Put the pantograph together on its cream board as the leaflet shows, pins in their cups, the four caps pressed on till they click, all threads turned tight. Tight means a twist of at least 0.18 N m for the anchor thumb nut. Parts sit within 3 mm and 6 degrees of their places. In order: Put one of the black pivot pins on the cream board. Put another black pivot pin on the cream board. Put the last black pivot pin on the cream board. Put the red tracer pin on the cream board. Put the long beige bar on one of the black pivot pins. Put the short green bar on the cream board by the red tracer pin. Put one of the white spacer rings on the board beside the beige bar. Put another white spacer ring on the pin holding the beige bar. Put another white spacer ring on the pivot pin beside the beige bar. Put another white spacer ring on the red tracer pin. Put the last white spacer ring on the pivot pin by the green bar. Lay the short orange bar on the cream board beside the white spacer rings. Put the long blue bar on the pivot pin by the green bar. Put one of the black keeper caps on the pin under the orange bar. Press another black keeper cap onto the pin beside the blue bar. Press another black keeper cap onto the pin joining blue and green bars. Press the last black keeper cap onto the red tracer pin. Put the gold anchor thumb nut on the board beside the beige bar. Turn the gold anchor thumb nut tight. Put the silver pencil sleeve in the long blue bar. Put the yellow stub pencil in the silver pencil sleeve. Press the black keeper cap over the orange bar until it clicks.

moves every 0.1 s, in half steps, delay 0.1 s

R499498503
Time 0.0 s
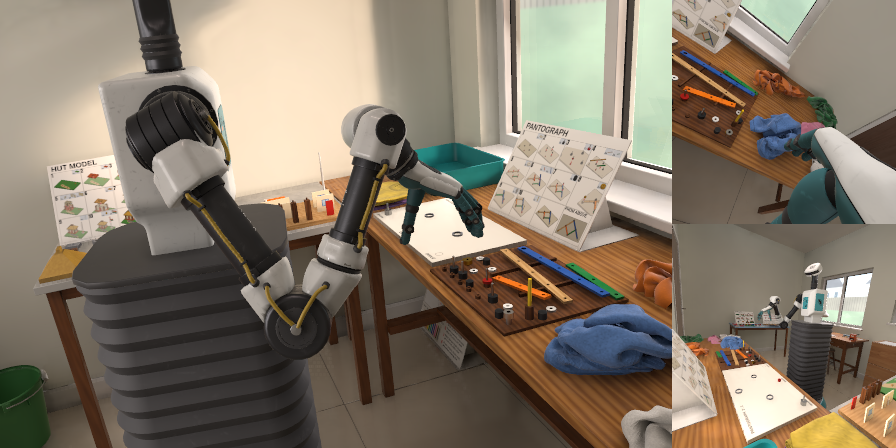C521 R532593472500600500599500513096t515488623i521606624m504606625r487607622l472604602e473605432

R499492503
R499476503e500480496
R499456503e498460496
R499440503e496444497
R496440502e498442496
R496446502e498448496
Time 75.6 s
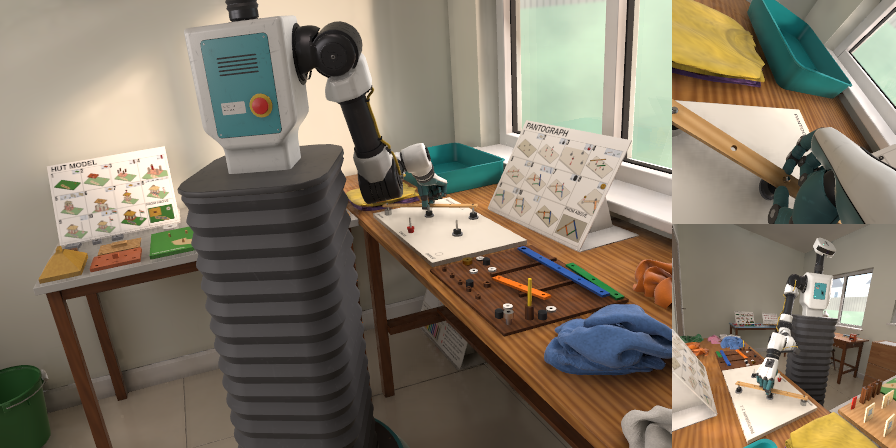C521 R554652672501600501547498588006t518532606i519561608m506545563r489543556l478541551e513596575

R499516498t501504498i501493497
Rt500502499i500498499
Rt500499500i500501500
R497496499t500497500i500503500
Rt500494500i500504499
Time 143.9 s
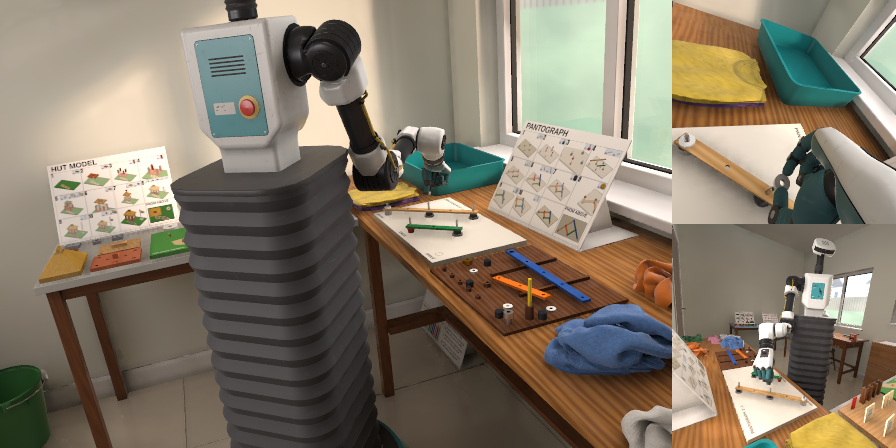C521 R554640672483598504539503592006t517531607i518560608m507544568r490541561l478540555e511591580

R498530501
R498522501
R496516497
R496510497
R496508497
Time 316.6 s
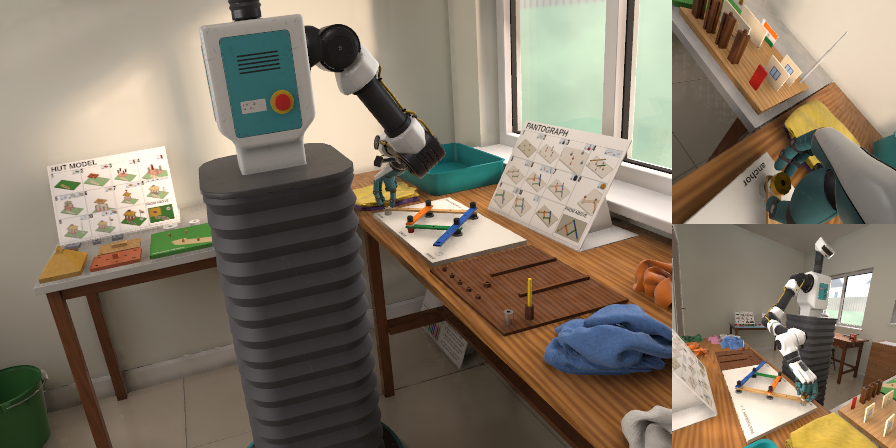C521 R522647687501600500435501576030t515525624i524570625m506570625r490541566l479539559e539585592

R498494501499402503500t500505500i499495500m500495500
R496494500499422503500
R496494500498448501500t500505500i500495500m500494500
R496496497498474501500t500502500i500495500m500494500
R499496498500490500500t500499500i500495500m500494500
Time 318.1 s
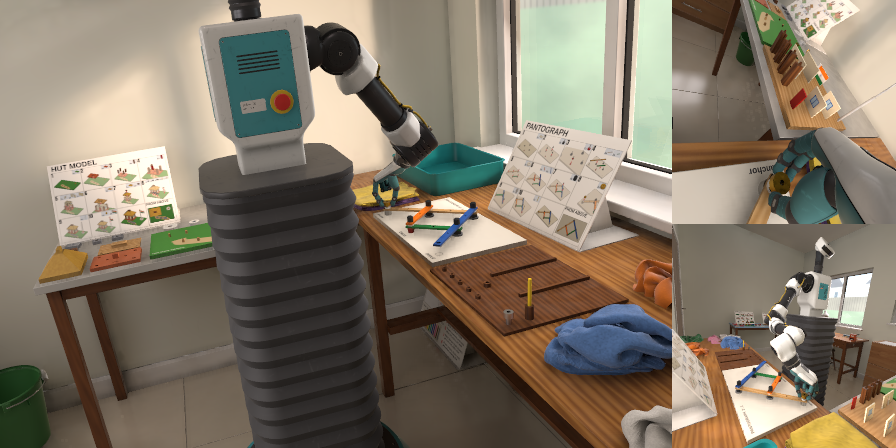C521 R522647687500600499416500554018t515530624i524563625m506562625r490540560l479540554e539582599

R496496497502596499500t502516495r500501497l500501498
R496496497502596499500i498491497l500501498
R496496497502594499500
R497496499500598500500
R497496499500600500500m500491496r499501499l500501499
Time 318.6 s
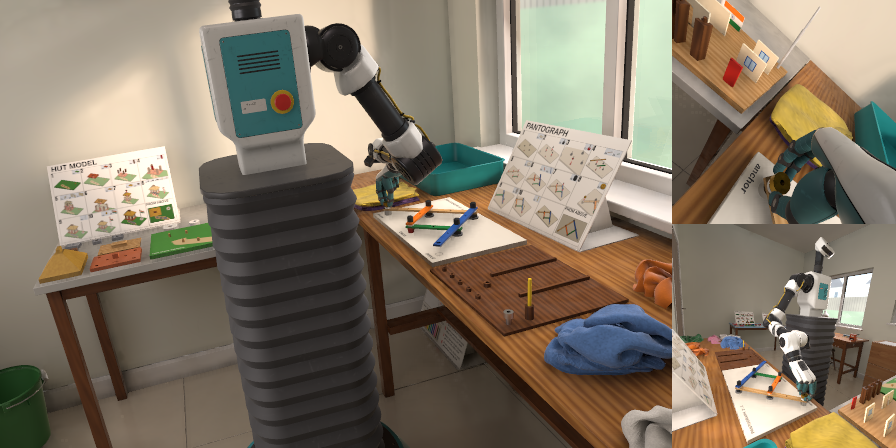C521 R522647687500600500470500596018t515530624i524563625m506563625r490541557l479541552e536588586

R497496499499606498500
R497496499501614497500
R497496499498622496500
R497496499499624498500
R497496499499624498500
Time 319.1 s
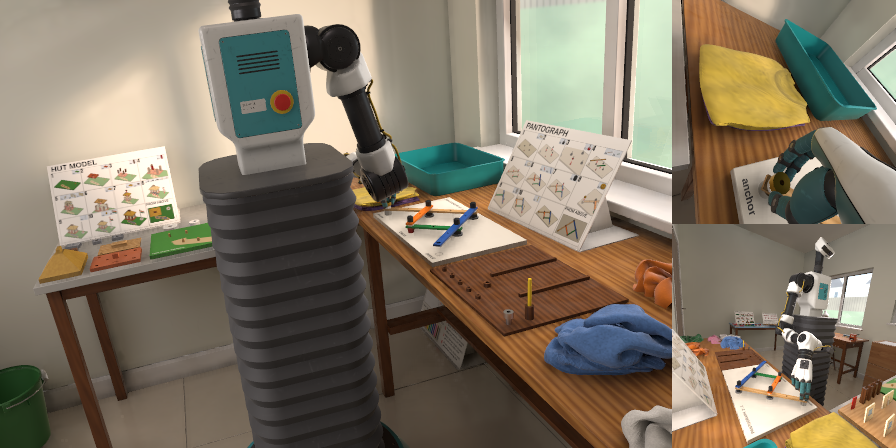C521 R522647687499600500557501582018t515530624i523563625m506563625r490542556l478542551e516597585

R497496499499624498500
R497494499496626497500
R497494499496624497500
R497494499496606497500t501509498i499495499m500495499
R496494497497570499500t500501500i500499500m500499500
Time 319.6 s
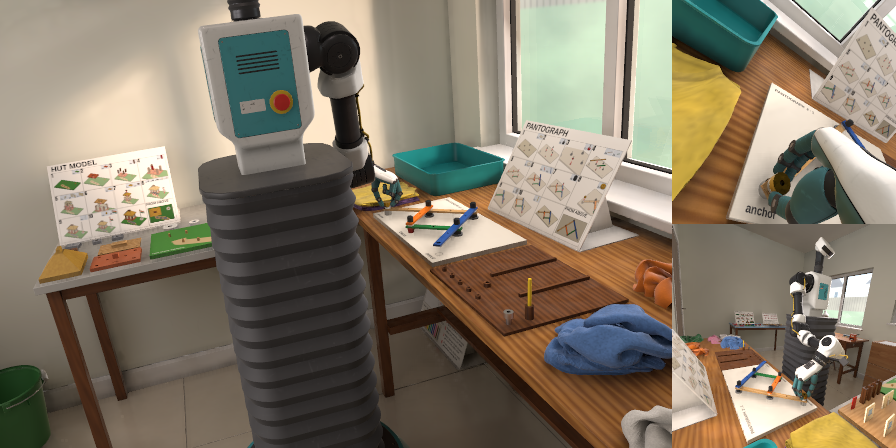C521 R522647687500600501600500496018t515530624i523563625m506562625r490542556l478542551e498594604

R496494497497534499500t500498500i500502500m500502500
R498494496498512501500t501496500i500504500m500504500
Rt501496500i500505500
Rm500503500
Rm500503500r500499504l500499501
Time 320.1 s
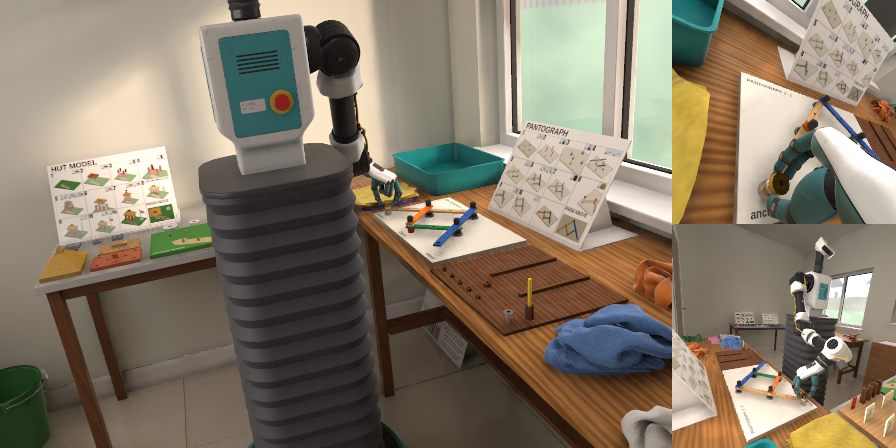C521 R522646687500600500596500474027t515525624i524568625m506567626r490542556l478542551e495590613

R497498499500496500500l501498505
R497498499500462500500r500497504l500499504
R498498496500420500500r500499505l500499503
R499496494500390500500r500500504l500500502
R500496496502382499500
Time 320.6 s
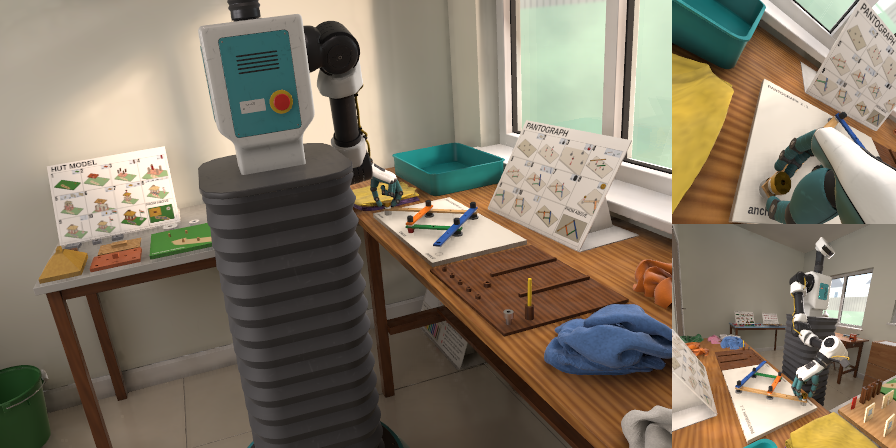C521 R521647687499600500600501505030t515524624i524569625m506569626r490539562l478540555e497593608

R501496497502380499500r500500502l501500502
R501496497502382499500r500500502
R500496500502382499500l500500502
R498496501500382500500
R498496501501382502500
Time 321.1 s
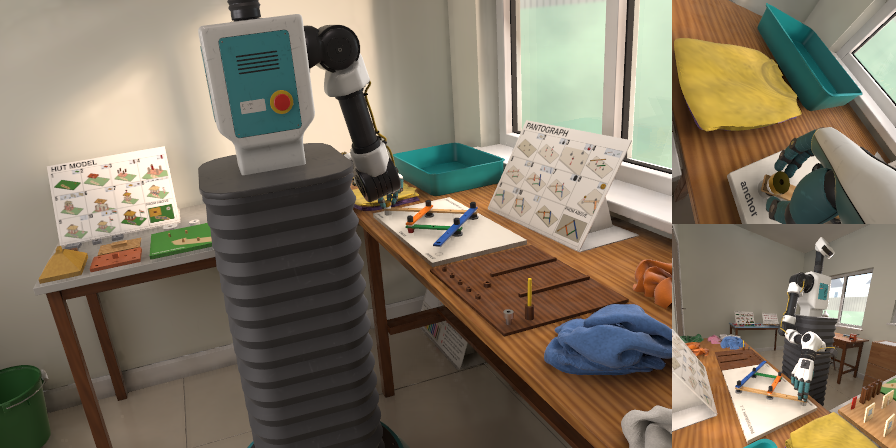C521 R522647687501600499544501590030t515524624i524569625m506569626r490540566l478540559e516597585

R500496500501386502500
R500496500501394502500l501499501
R500496500501400502500
R498494501501404502500
R498494501501404502500
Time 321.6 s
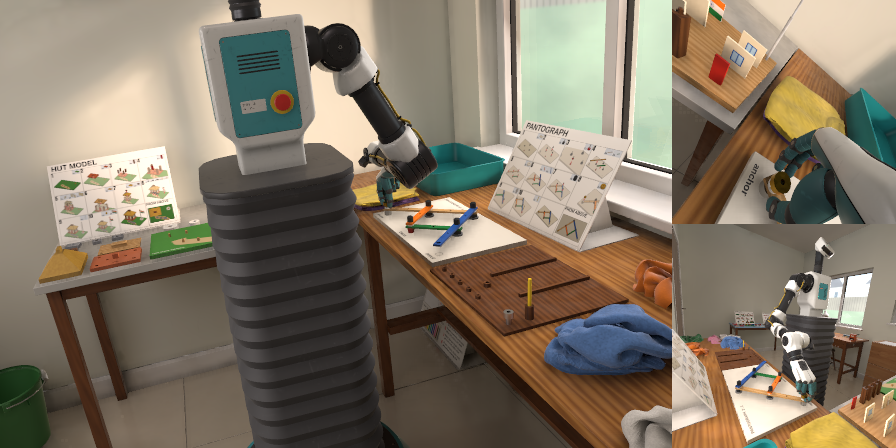C521 R522647687501600499461501592030t515524624i524569625m506569626r490540566l479539560e536588587

R498494501501404502500
R498496501499402503500
R499496503499400503500
R499494503499408503500t500505500i500495500m500495500
R498494501499426503500
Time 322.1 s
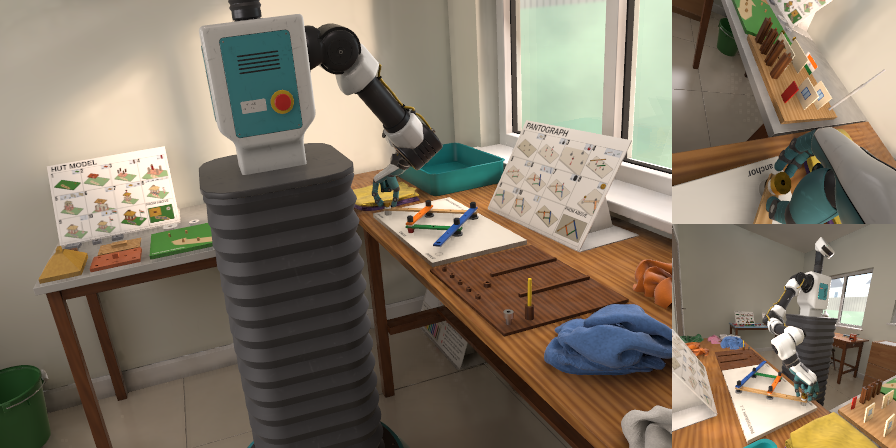C521 R522647687501600500410501544030t515524624i524569625m506569626r490540566l479539560e539583599

R495494498498450501500t500505500i500495500m500494500
Rt500504500i500499500m500494500
R499496498500492500500t500499500m500494500
R499496498m500497500
Rt500508498i500496499m500497498l500500499
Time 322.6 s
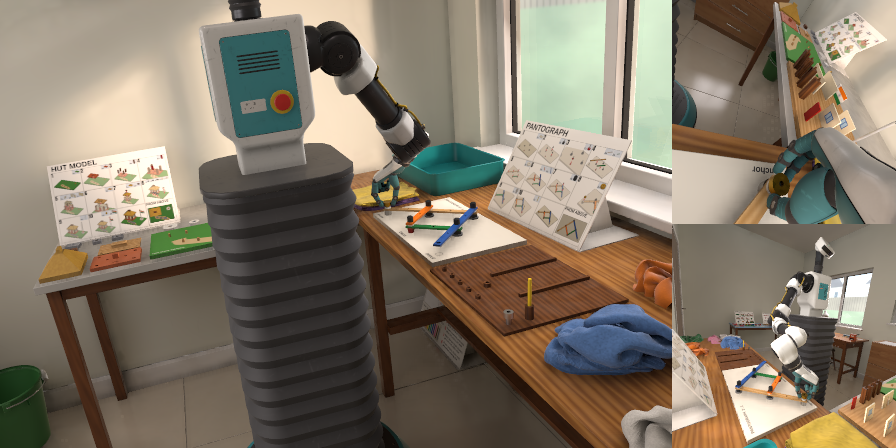C521 R522647688500600500401500516021t515527625i524565626m506562626r490540566l479539560e534581610

Rt501514496i499493498m500495496r500500497l500500497
Rt500510498i499495499m500497498l501500497
Rt501510497m500495498r500500497
R499496498500518500500t501512497i499495499m500494498r500500497l501501497
R499496498500556500500
R498496496500590500500r500500497
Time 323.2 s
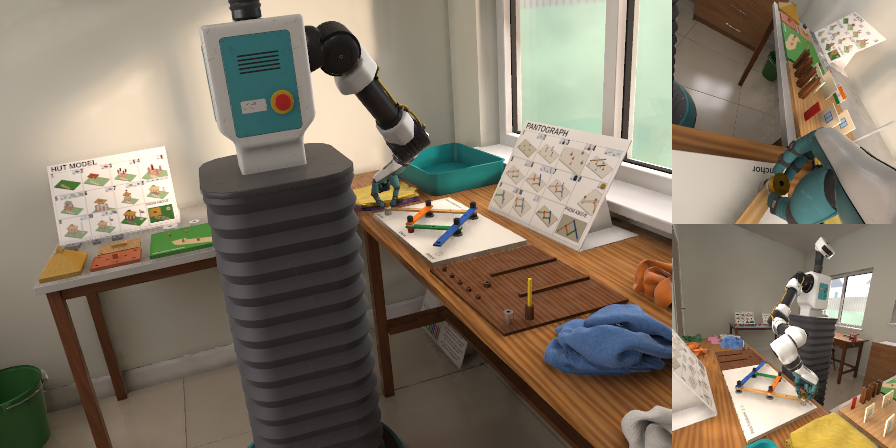C521 R522647688500600500402500519019t515529624i524563625m506562625r490540562l479539556e534581610

R498496496502600499500i499494498r500500497l500500498
R498496496502598499500t501514496i499493498m500492497l500500498
R496496497500594500500t502516495i499492497m500491496r500501497l500500498
R496496497500594500500t502517495l500501498
R496496497502594499500t503516495
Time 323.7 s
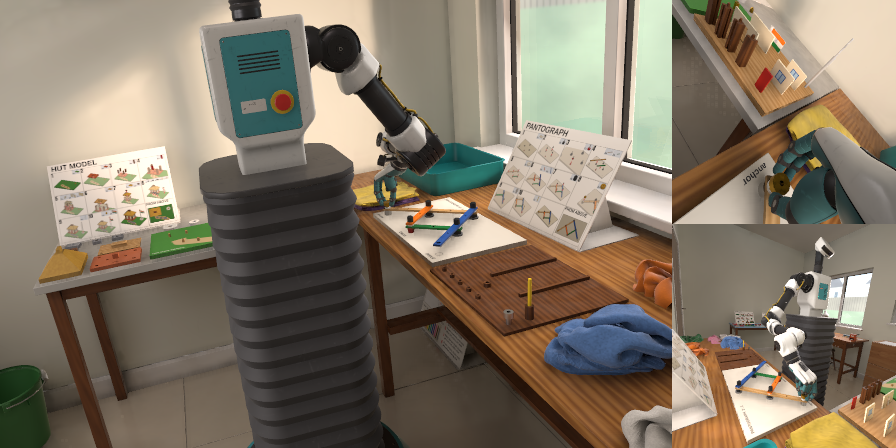C521 R522647687500600499441501581018t514530624i524563625m506563626r490540558l479540553e539585591

R496496497502598499500m499490496r500501499l500501499
R496496497502604499500l500501499
R497496499499610498500
R497496499499618498500r499502499
R497496499499622498500
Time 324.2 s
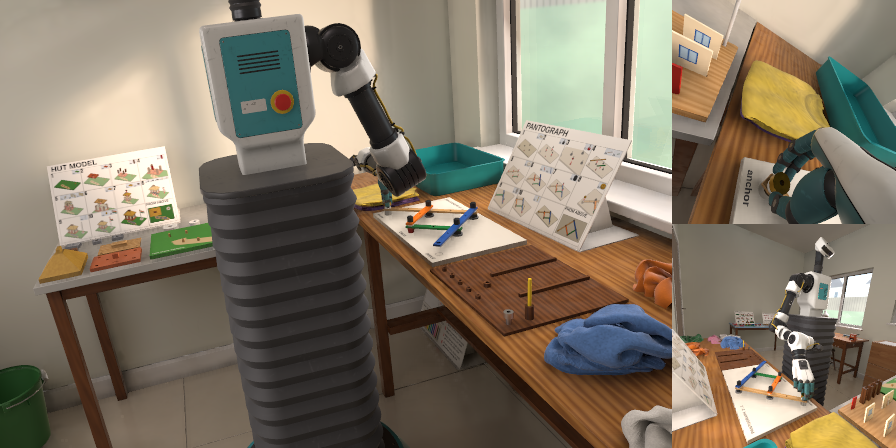C521 R522647687499600500518500598018t515530624i524563625m506563626r490541557l478541551e524595583

R497496499499622498500
R496496500498622496500
R496496500496624497500
R496496500497624499500
R496496500497622499500t502514496m500491496
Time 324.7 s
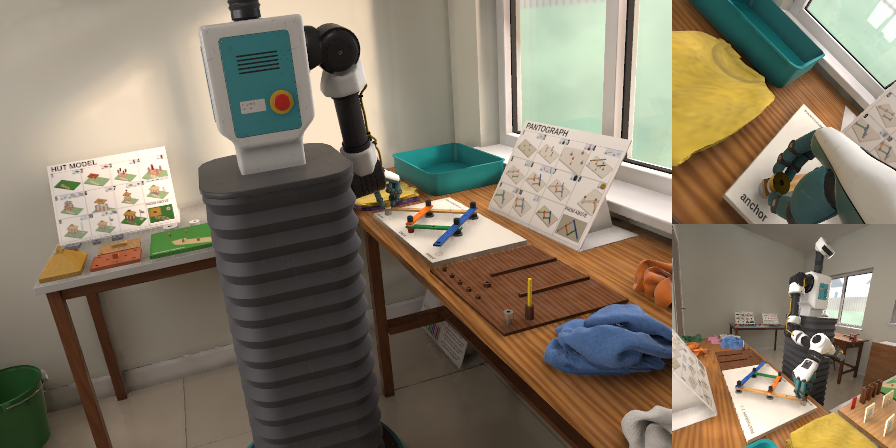C521 R522647687499600501596501529018t515530624i524563625m506562626r490543556l478542551e499596601

R497494499497596499500t501506498i499497499m500496498
R496494497497558499500t500499500i500501500m500501500
R496494497497524499500t500498500i500503500m500503500
Rt501496500i500505500m500504500
Rm500504500
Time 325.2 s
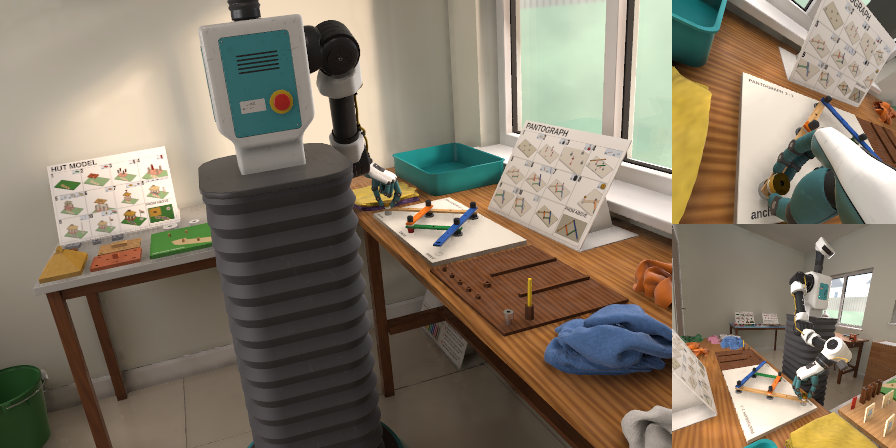C521 R522647687500600500596500474022t515528624i524565625m506565626r490543556l478542551e495590614

R496496497500500500500t500498500m500504500
Rt500499500m500503500r500499502l500499501
R499498498500488500500i500501500r500498506l501498505
R499498498500448500500r500499505l500498504
R499498498500410500500r501497505l501499506
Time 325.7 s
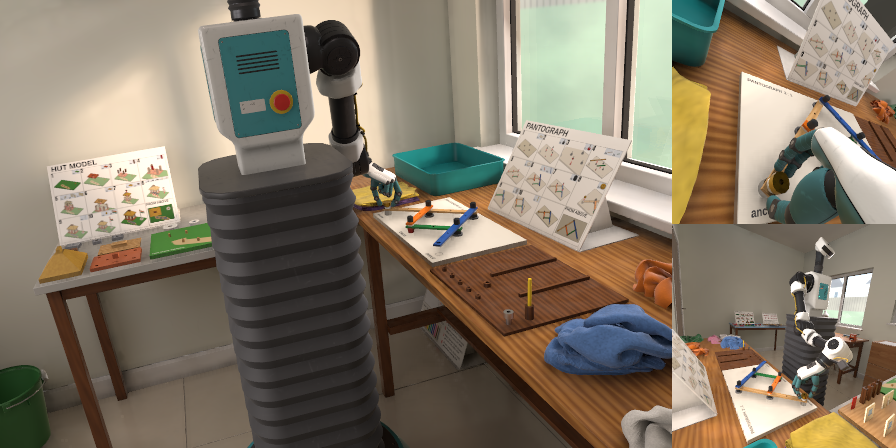C521 R521647687500600500597500475029t515525624i524568625m506569626r490542558l478541552e495590613

R500496496500388500500r501498504
R500494496500382500500l501500504
R501496497502380499500r500500502l500500502
R501496497502380499500t500499500
R500496500503380501500r499501501
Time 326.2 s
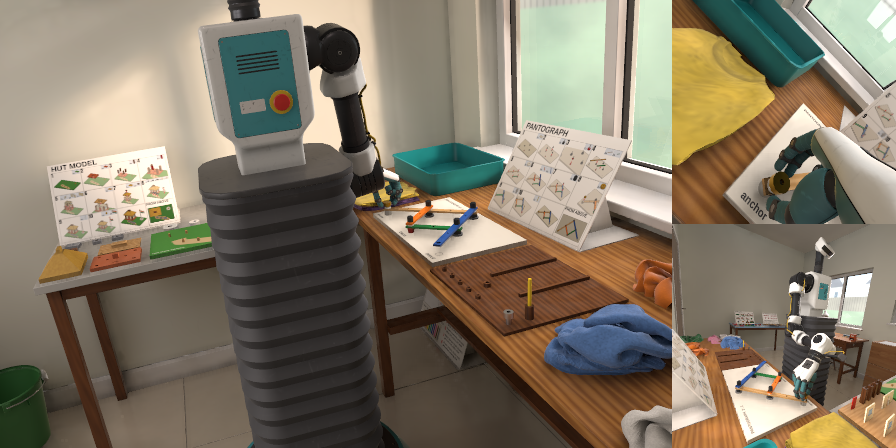C521 R522647687500600499577500563029t515525624i524569625m506570626r491539565l479539559e508598589

R500496500501382502500
R500496500501386502500r500501501
R500496500501390502500
R498496501503396501500
R498494501501400502500
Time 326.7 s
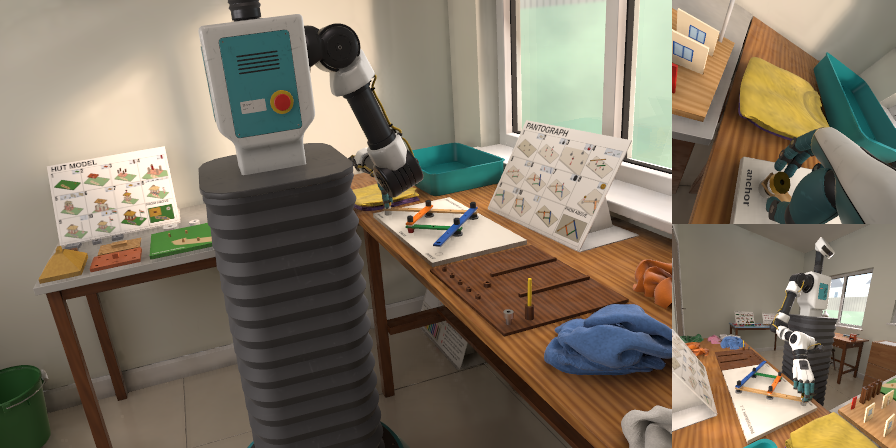C521 R522647687500600499495501600030t515524624i524569625m506570626r490540566l478539559e531592584

R498494501501404502500
R498494501501406502500
R498496501501406502500
R499496503499402503500
R499494503498398501500t500501500i500499500m500497499
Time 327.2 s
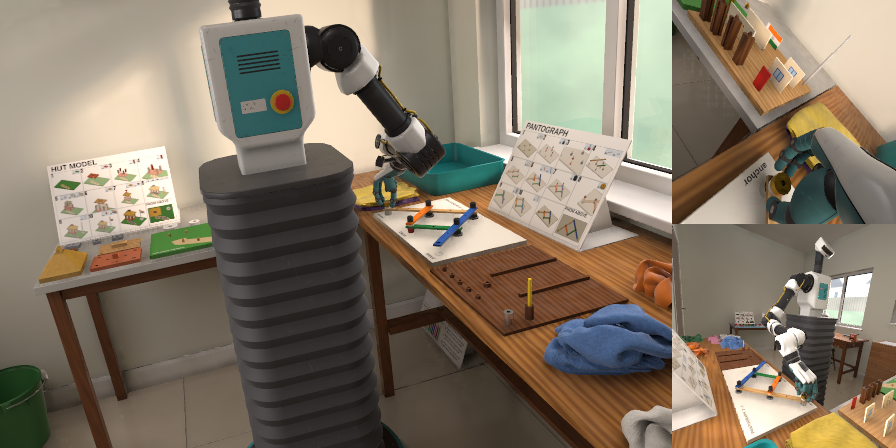C521 R522647687501600500427501568030t515524624i524569625m506570626r490540566l478539559e540583596

R498494501499412503500t500504500i500496500m500494499
R496494500499432503500m500495500
R497496499499460503500t500504500i500496500m500496500
R497494499500482500500t500503500i500496500m500496500
Rt500499500i500496500m500495500
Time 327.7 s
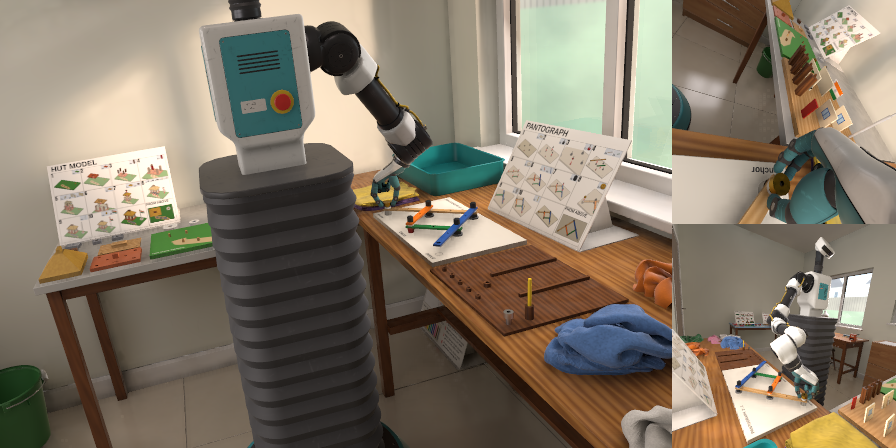C521 R522647688500600500402500519023t515527624i524565625m506564625r490540566l478539559e534581610

Ri500496500
Rt500505499i499499500m500499499
Rt501511498i499497499m500497498r500500498l501500498
Rt501514497i499496498m500496497r500500497
R499496498500502500500t501512497i499495498m500495498l501500497
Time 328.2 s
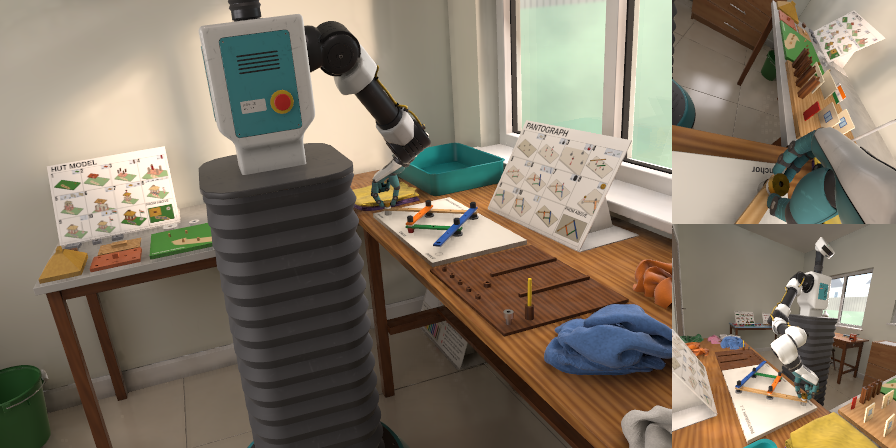C521 R522647688500600500402500518019t515528624i524563625m506562625r490540565l479539558e534581610

R499496498500528500500t500512497i499493498m500493497r500500497
R499496498500568500500r500500497l500500498
R498496496500594500500t501512497l500500498
R498496496502600499500t501513496r500500497l500500498
R498496496502596499500t502516496i498492498m499491497l500501498
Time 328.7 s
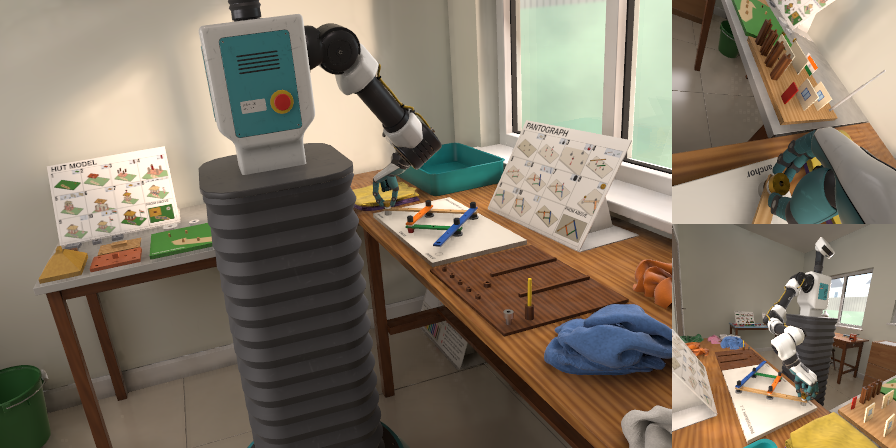C521 R522647687500600499418501557018t514529624i524562625m506562625r491540561l479539555e539582600

R496496497502596499500r500501497l500501498
R496496497500594500500i498491497l500501498
R497498499500596500500l500501498
R497498499500600500500r499501498
R496498497501604497500
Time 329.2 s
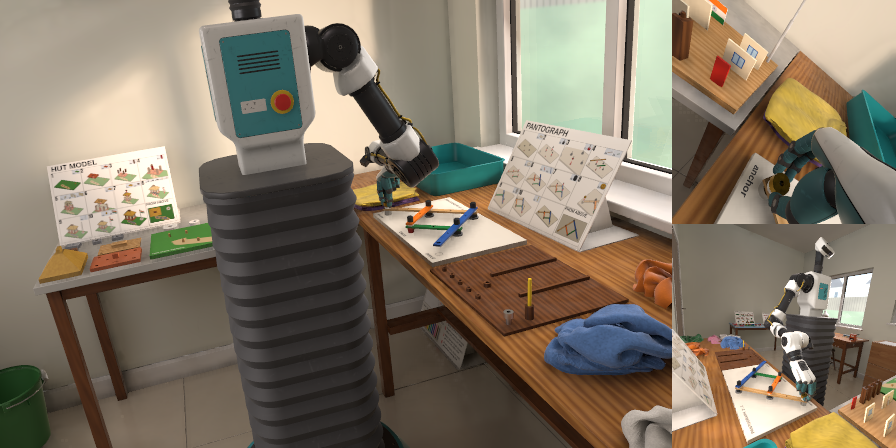C521 R522647687499600499481501598018t514530624i523562625m505562626r491541557l479541552e534589585

R496498497501612497500
R496498497499618498500r500502499
R496498497499622498500
R497498499499622498500
R496498497499622498500
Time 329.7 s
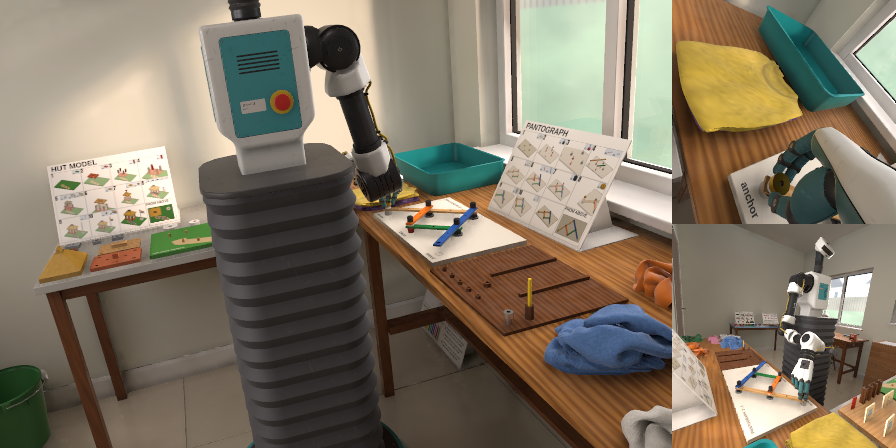C521 R522647687499600500567500574018t515530624i524563625m505562626r490543556l478541551e512598587

R496496497497622499500
R496496497497624499500
R496496500497618499500t502512497i499493498m500493497
R495496498496584497500t500504499i500498499m500498499
R495496498497546499500t500499500i500501500m500501500
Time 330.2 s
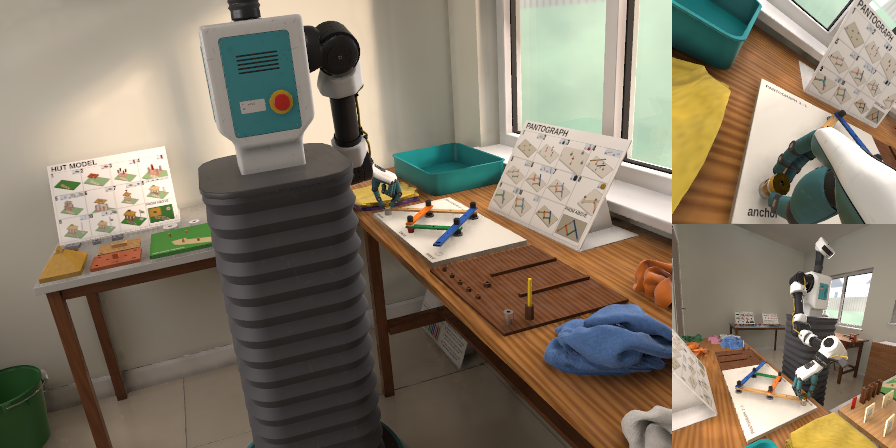C521 R522647687500600501599500486018t514529624i524562625m505562626r490543556l478541551e497593607

R496496497497518499500t501497500i500504500m500503500
R496496497498506501500t501495500i500505500m500504500
Rt501494500i500506500m500506500r500498504l500500503
Rt500497500i500503500l500499503
Rm501502500r500498507l501498506
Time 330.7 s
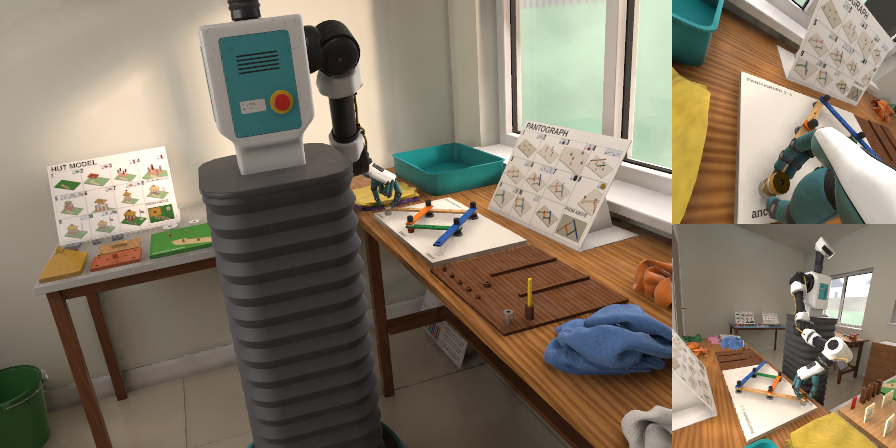C521 R521647687500600500596500473030t515524624i524569625m505568626r490542558l478541553e495590614

R499496498500476500500t500501500r500500504
R499498498500432500500r500500502l500500503
R500498496500392500500r500500502l500500502
R500496496500376500500l500500502
R500494496502374499500r500500502
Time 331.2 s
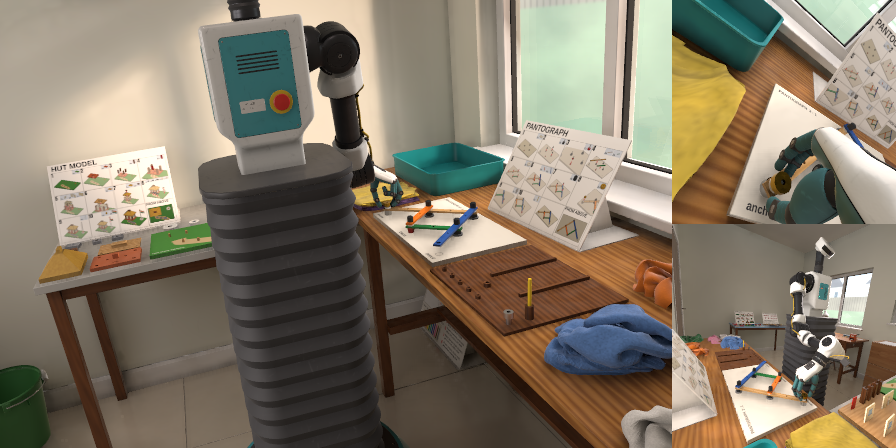C521 R521647687500600499596501530030t515524624i524569625m506569626r490541564l479539558e500596599

R501496497502372499500r500500502
R499496498502372499500
R500496500503372501500r500499501
R498496501501378502500
R500496500501386502500
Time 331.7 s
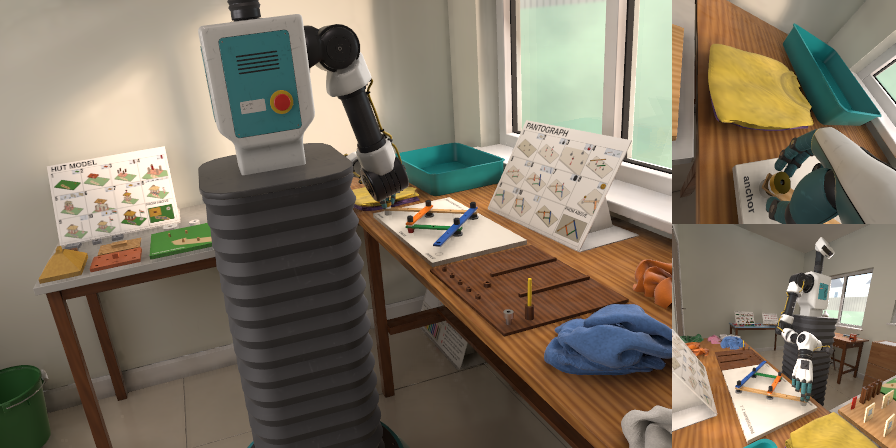C521 R522647687500600499524501597030t515524624i524569625m506569626r490540566l479539559e521595583

R498494501501398502500
R500494500503420501500
R498494501503442501500
R498496501501468502500
hold
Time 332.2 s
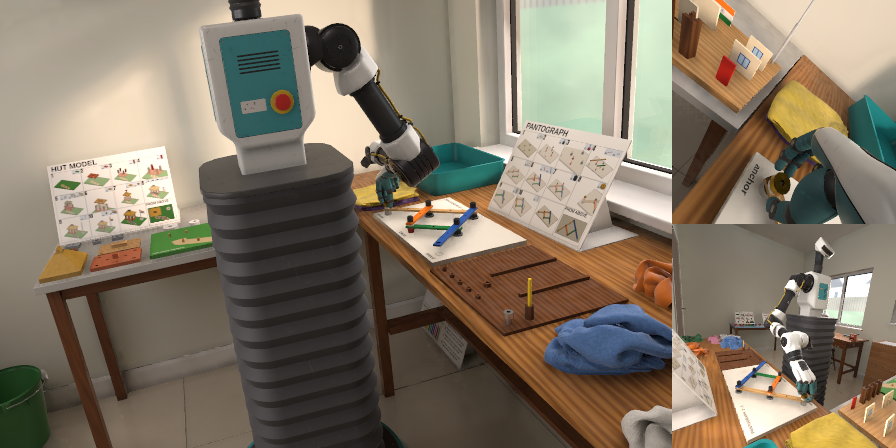C521 R522647687501600500465500594030t515524624i524569625m506569626r490540566l479539559e535589586

hold
Rt500505500i500495500m500494499
hold
Rt500505500i500495500m500494500
Rt500505500i500495500m500495500
